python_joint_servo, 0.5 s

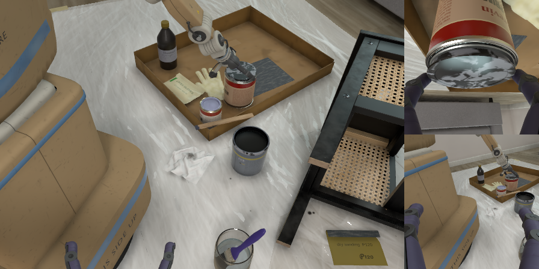R joints 93 29 -98 61 -58 72 109, 406 -103 438, -48 85 -20, 88 45 -18, 126, tips 0 -74 146, 0 74 147. L joints 40 55 -73 39 -3 -18 44, 337 749 153, 29 57 -77, -89 45 0, 109, tips 0 63 146, 0 -63 147. Torso joints 26. Camera 597 -248 942, -25 61 -75, 92 39 0
right.servo_j([1.627, 0.501, -1.710, 1.059, -1.016, 1.249, 1.894])
right.gripper.move(0.126)
right.move_thumb(0.000, -0.074, 0.146)
right.move_index(0.000, 0.074, 0.147)
left.servo_j([0.697, 0.968, -1.269, 0.673, -0.050, -0.317, 0.766])
left.gripper.move(0.109)
left.move_thumb(0.000, 0.063, 0.146)
left.move_index(0.000, -0.063, 0.147)
torso.move(0.026)

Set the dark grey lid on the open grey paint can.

left.servo_j([0.673, 1.079, -1.256, 0.892, -0.062, -0.417, 0.779])
left.gripper.move(0.092)
left.move_thumb(0.000, 0.048, 0.148)
left.move_index(0.000, -0.040, 0.148)
